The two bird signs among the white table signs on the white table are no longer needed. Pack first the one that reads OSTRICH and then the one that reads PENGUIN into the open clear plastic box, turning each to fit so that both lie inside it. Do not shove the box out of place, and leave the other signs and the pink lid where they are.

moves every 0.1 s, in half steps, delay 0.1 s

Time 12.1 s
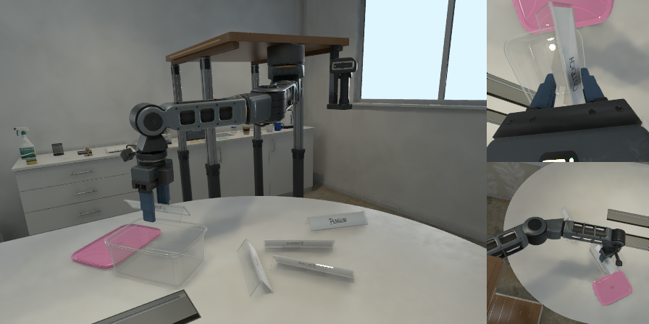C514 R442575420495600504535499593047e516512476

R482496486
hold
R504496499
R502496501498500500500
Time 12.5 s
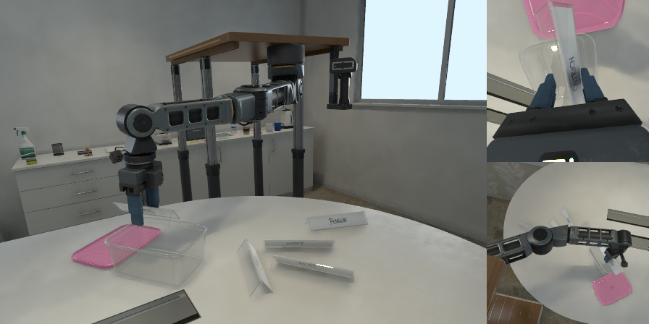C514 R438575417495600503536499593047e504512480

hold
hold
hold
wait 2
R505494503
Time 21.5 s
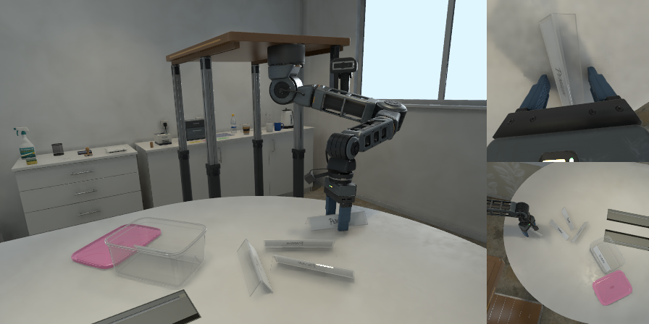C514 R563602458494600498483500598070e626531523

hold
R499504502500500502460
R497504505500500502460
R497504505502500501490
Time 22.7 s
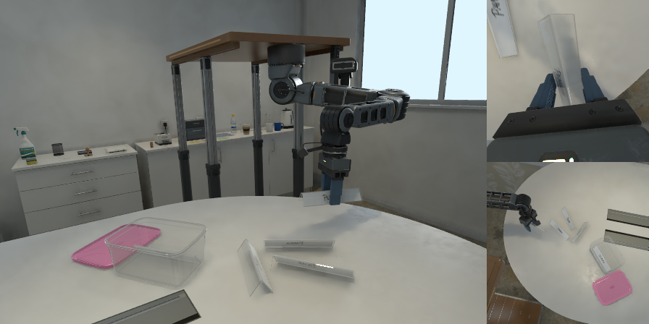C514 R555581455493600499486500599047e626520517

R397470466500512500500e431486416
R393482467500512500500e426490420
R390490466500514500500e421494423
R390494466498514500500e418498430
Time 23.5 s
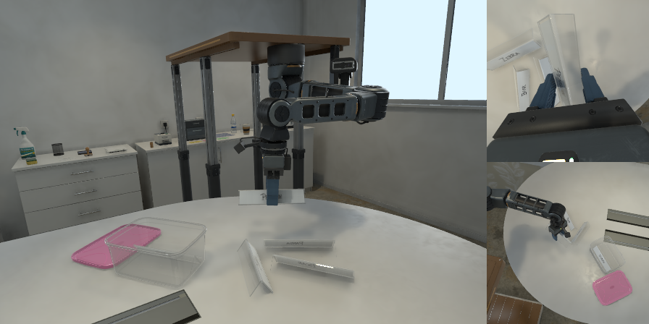C514 R512575440493600501504499600047e594516487

R391496468498514500500
R393496467498514500500e395496461
R395496467500512500500e395488467
R393496467498512500500e390492472
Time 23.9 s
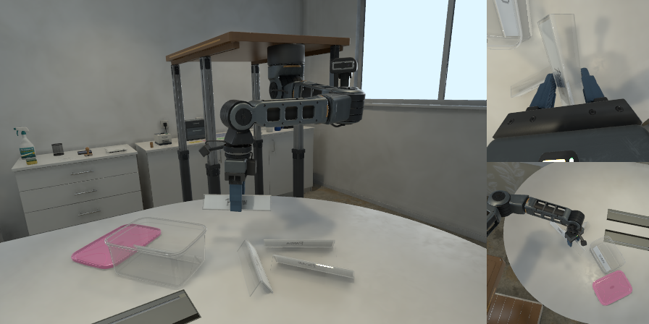C514 R489575433494600502514499599047e573516477

R393498467498512500500e390496481
R393496467498514500500e385496488
R395496467498514500500e379492494
R395496467498514500500e370494502
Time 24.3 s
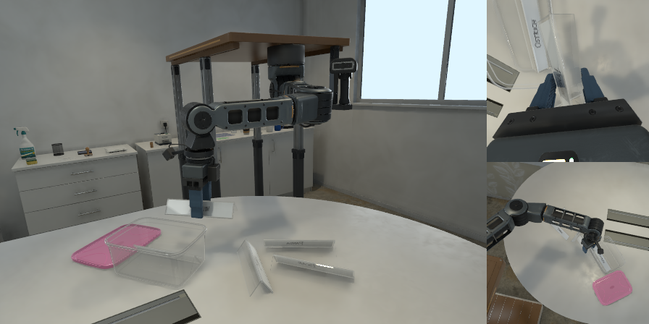C514 R467575426494600502523499597047e549514472

R397496468498512500500e367492511
R399496470500512502500
R415496474499510502500
R440496482498508500500
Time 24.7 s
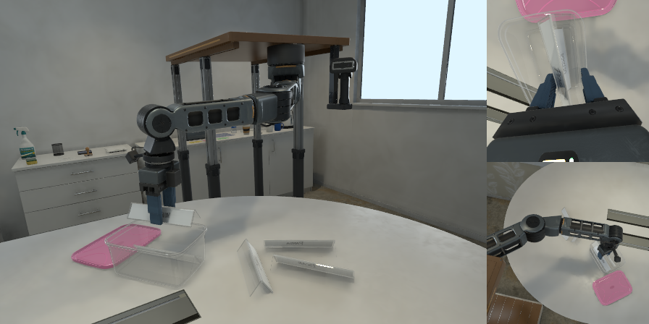C514 R445575418494600504532498595047e520513475

R466496490
R486494495
hold
hold
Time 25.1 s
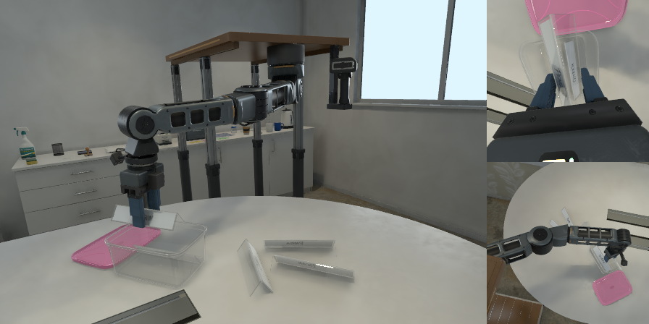C514 R439576416494600503534499594047e504512480

hold
hold
R503496503
R505496505
R507496504
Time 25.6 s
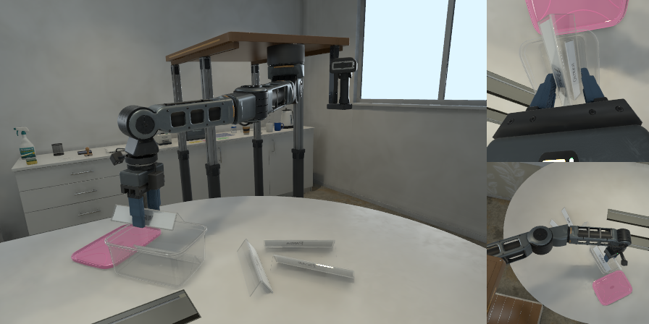C514 R439576416494600503535499594047e504512480

hold
hold
hold
R517500496500502500500
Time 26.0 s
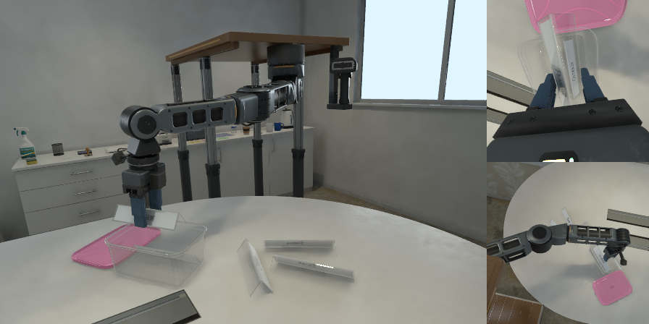C514 R440576416494600503534499594047e506512479

R534506489
R540528486
R529548491499500502500
R516564496
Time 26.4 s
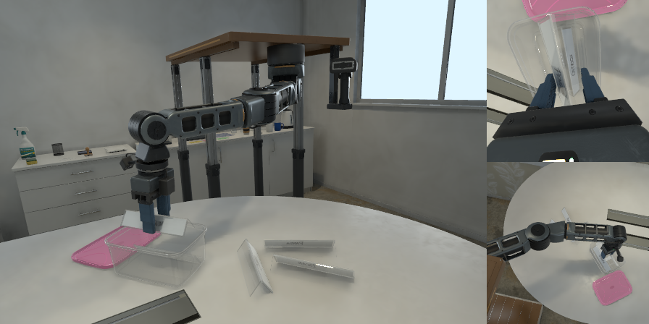C514 R446580414494600503535499594047e510514478

R506566500
R500560502
R500546502
R500532502
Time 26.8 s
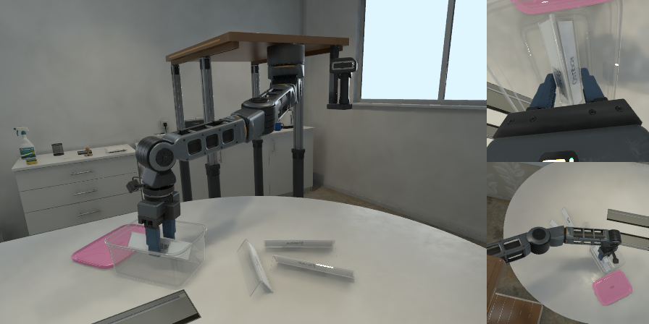C514 R447594413493600503535500594047e509522479

R501524504
R502512501
hold
hold
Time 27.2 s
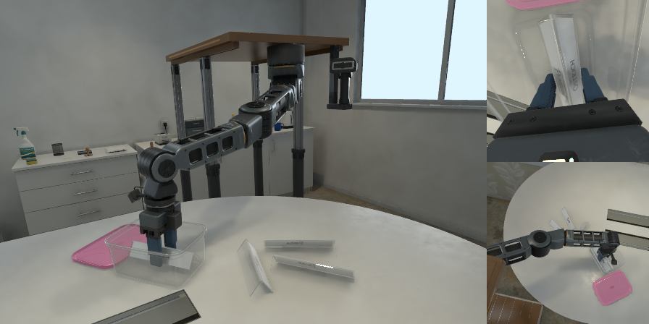C514 R447599413493600502535500594047e507525480

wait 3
R497494505
hold
hold
R500496502
hold
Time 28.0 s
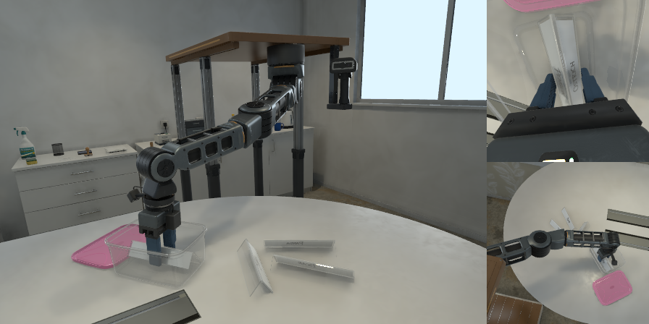C514 R446599413493600502535500594047e507525481

R500496502500502500514
R500496502500502500511
hold
hold
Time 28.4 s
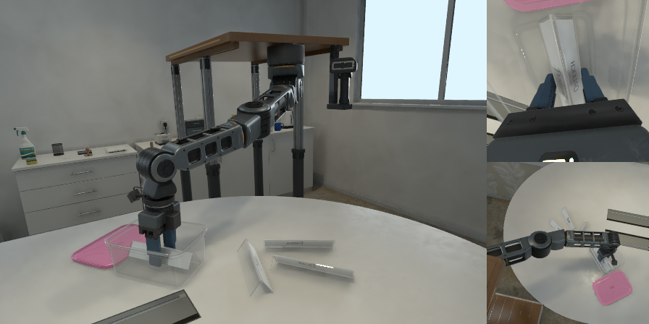C514 R446599413493600503536500593047e506525481

hold
hold
hold
hold
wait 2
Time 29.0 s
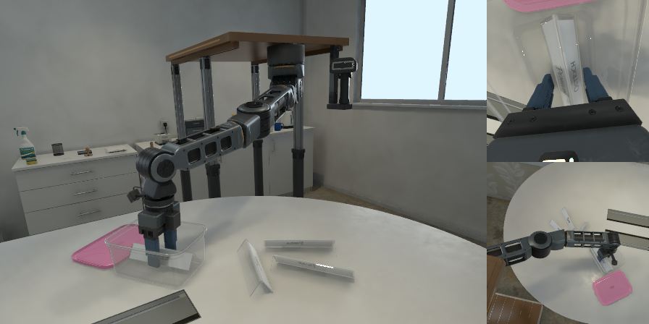C514 R446599413493600503536500593058e506524481

R501492504
R501478504e511484493
R503458503
R502432501
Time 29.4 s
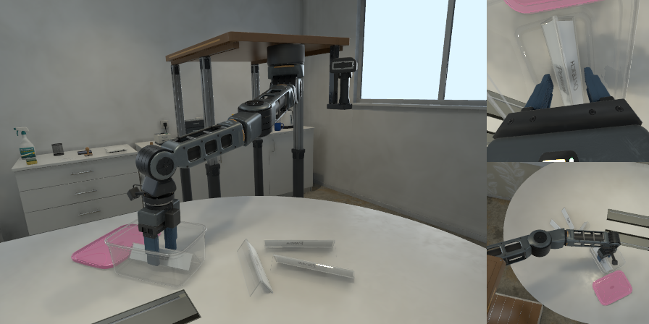C514 R446596413493600502536500593058e507523480

R501414504500498500536
R501398506
R507398511
R518406529e563454480
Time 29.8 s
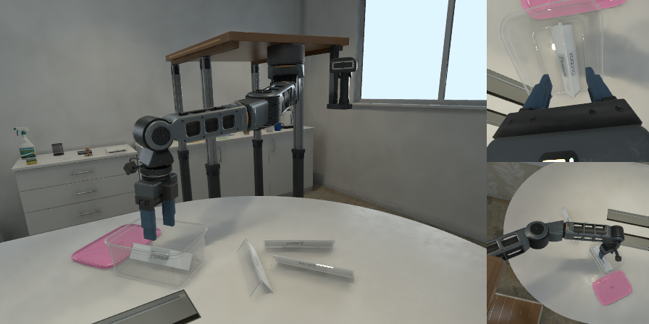C514 R447579414493600502535501594067e512515477

R529418550
R541436564
R540450566
R533466556
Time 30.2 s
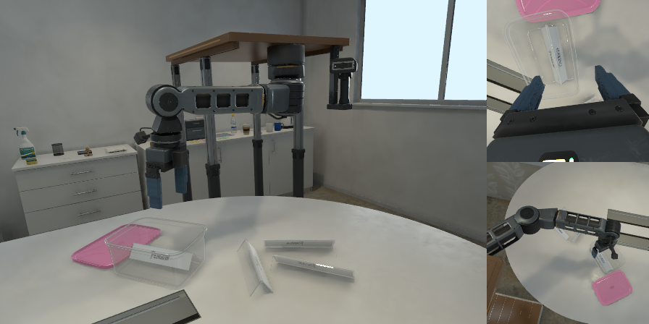C514 R453564424493600502535501594094e529508473

R522478540
R510488522
R502494510
hold
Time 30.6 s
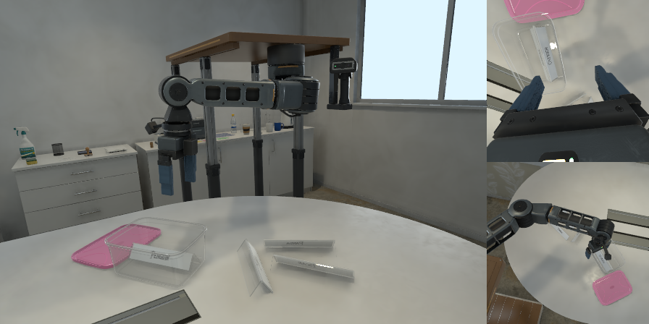C514 R457560430493600502535500594094e539507472

hold
hold
hold
hold
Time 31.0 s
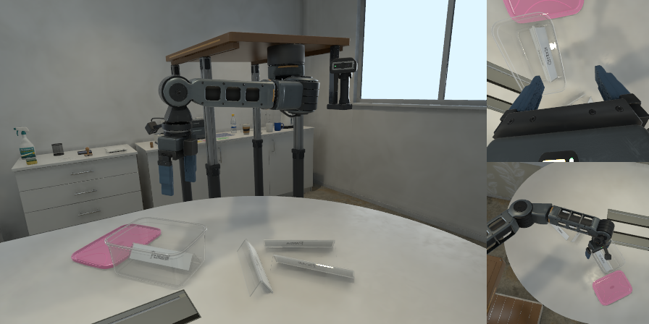C514 R457560430493600503535500594094e539507472

hold
hold
hold
hold
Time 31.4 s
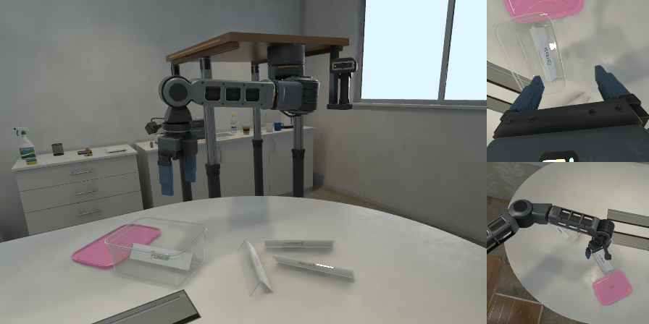C514 R457560430493600503535500594094e539507472

done
